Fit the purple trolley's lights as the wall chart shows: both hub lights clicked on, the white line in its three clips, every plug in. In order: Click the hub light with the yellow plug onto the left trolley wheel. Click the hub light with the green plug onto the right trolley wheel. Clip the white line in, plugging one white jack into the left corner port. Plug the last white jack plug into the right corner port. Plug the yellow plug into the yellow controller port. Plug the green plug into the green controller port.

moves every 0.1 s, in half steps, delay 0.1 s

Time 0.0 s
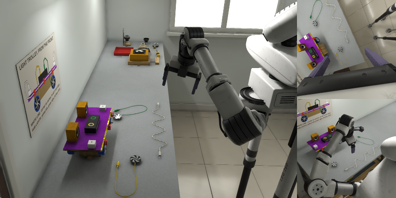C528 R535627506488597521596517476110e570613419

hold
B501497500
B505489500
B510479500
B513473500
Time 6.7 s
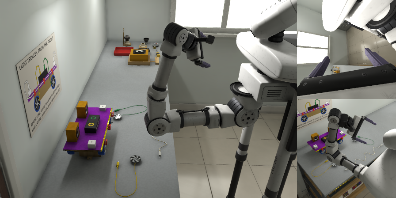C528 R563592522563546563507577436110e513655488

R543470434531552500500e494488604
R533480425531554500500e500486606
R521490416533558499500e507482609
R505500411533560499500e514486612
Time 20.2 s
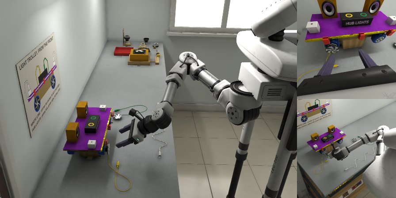C528 R472691509421558520507477597074e551625575

R518498586551518479500e488482484
R518496586550518477500e487492486
R518494584550518475500e485498489
R518496584549518473500e485492485
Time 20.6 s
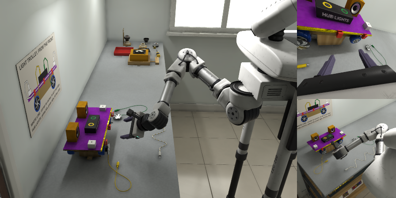C528 R476690529435554554512438577074e550620572

R518496584547520472500e480480474
R514494583544522468500
R509494580538520465500
R500500576518512459500
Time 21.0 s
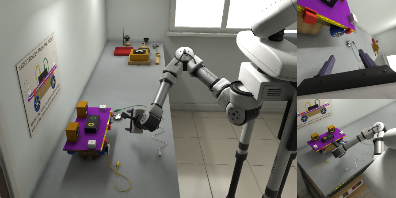C528 R480689547456544579505414551074e546617568

R491506572496508454500
R482510569483504450500e535516538
R473512567475500450500e531528538
R471512567471496451500e520520524
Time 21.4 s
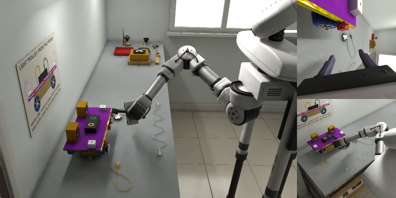C528 R477691563478558579477419553074e549616570

R469508564470494453500
R471510564468492456500
R468510562468490456500
R468508562466490458500
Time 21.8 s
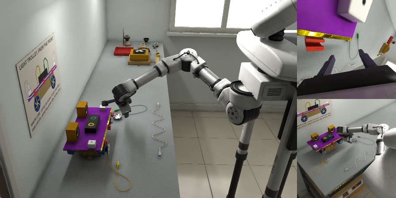C528 R470693577499578562450446568074e551621574

R470508562465490459500
R472512559463488463500
R473516557465488469500
R481534547472490475500
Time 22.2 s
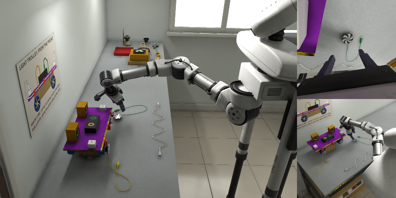C528 R464695590521589540434483573074e543630570

R489556533480492484500
R494560520490496492500
R498548511
R501528504
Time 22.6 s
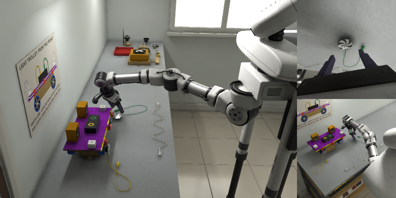C528 R462706596530591529430500571074e533642562

hold
hold
hold
R500522498
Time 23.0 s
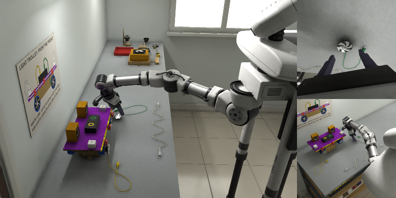C528 R462709597529591530430500571074e533644562

R500540498500498498500
R498542498
R498530498
R500516500
